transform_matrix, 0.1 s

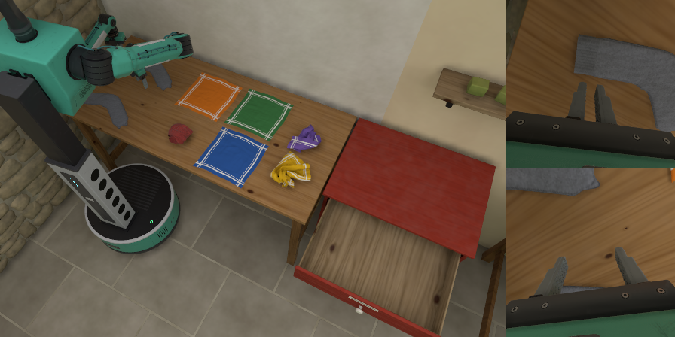R 455 -59 910, -1 0 -100, -47 -88 1, 70. L 632 177 918, 1 -1 -100, 23 -97 1, 13. Base. Camera -707 -1181 2385, 48 20 -85, 33 -94 -4
right matrix: 0.883 -0.470 -0.009 0.455 -0.470 -0.883 -0.001 -0.059 -0.008 0.005 -1.000 0.910; gripper: 0.070
left matrix: 0.972 0.235 0.006 0.632 0.235 -0.972 -0.008 0.177 0.004 0.009 -1.000 0.918; gripper: 0.013
base: 0.000 0.000 0.000

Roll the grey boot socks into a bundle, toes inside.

right matrix: 0.876 -0.482 -0.010 0.461 -0.482 -0.876 -0.001 -0.061 -0.009 0.006 -1.000 0.908
left matrix: 0.972 0.235 0.005 0.633 0.235 -0.972 -0.007 0.178 0.003 0.008 -1.000 0.915
